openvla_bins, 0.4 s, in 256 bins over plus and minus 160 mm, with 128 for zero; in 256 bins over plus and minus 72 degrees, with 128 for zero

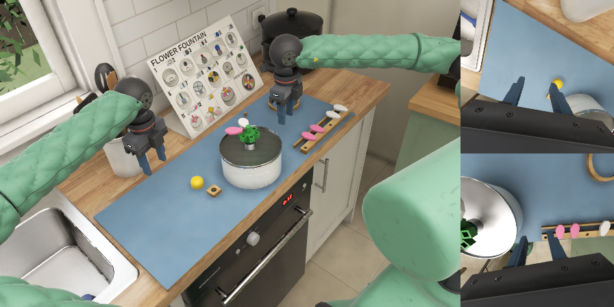R 166 -113 1088, 10 74 67, 57 -59 57, 39. L -200 26 961, 10 74 66, 51 -61 61, 50. Camera 799, -10 -74 -67

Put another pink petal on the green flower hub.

181 148 173 129 139 138 90 129 128 128 128 128 128 116
